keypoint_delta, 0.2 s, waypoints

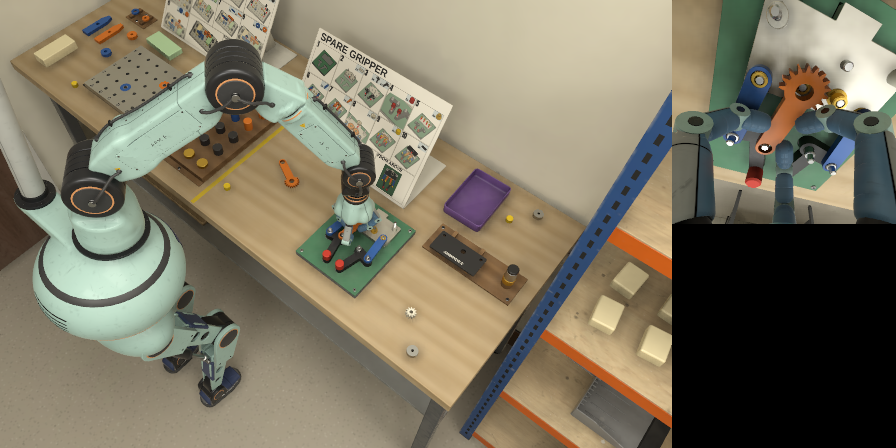R 46 1289 831, -2 100 -2, 67 0 -74, 26, tips 0 -22 132, 17 10 132, -17 10 132. Base. Camera 1322, 0 83 55, 100 0 0

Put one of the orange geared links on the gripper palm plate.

R501502501510500488490500510t500504499i500496499m501496499
